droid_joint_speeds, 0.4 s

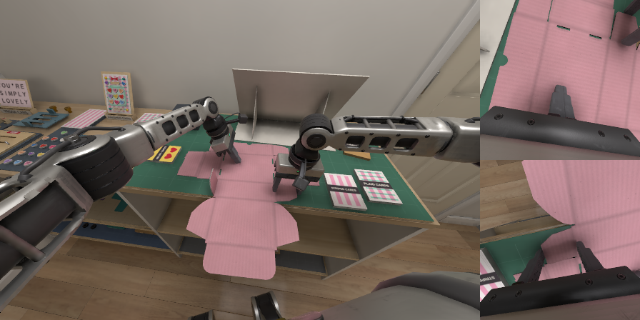R joints 77 63 -91 123 79 -78 -100, 356 -224 30, 3 7 -100, 33 94 8, 63. L joints 78 -8 -87 36 104 -74 -70, 518 -106 27, -16 -41 -90, -94 33 2, 0. Torso joints 417. Base. Head -14 45. Camera 115 -19 433, 69 -17 -70, -24 -97 0

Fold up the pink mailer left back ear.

[0.01, 0.26, 0.20, 0.10, 0.29, 0.30, -0.21, 0.45, 0.00, -0.01, 0.00, -0.02, 0.00, 0.00, -0.01, 1.00, 0.000, 0.000, 0.000, 0.000, 0.00, 0.00]
